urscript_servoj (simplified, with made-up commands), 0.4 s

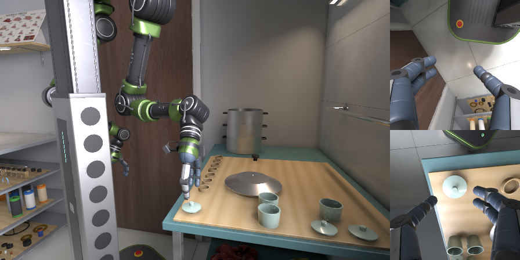R joints 85 -32 126 -35 -77 -114, 39 -432 880, 2 1 -100, 85 52 2, 61, tips 0 -40 146, 12 39 146, -12 39 147. L joints -2 -40 101 1 -92 1, 107 219 711, 15 0 -99, -99 0 -15, 64, tips 0 41 145, 12 -40 146, -12 -40 146. Torso joints 714. Base. Camera -374 -878 1163, 69 70 -18, 71 -70 -1
right: servoj([1.4877, -0.5617, 2.2021, -0.6107, -1.3366, -1.9848])
right: rq_move(131)
right: set_thumb([0.000, -0.040, 0.146])
right: set_index([0.012, 0.039, 0.146])
right: set_middle([-0.012, 0.039, 0.147])
left: servoj([-0.0274, -0.7047, 1.7541, 0.0140, -1.5984, 0.0252])
left: rq_move(126)
left: set_thumb([0.000, 0.041, 0.145])
left: set_index([0.012, -0.040, 0.146])
left: set_middle([-0.012, -0.040, 0.146])
set_torso([0.714])
set_base([0.000, 0.000, 0.0000])

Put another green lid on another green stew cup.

right: servoj([1.4863, -0.5574, 2.1486, -0.6207, -1.2974, -1.9548])
right: rq_move(127)
right: set_thumb([0.000, -0.041, 0.146])
right: set_middle([-0.012, 0.040, 0.147])
left: servoj([-0.0287, -0.7047, 1.7544, 0.0145, -1.5986, 0.0263])
left: rq_move(125)
set_base([0.000, 0.000, 0.0003])
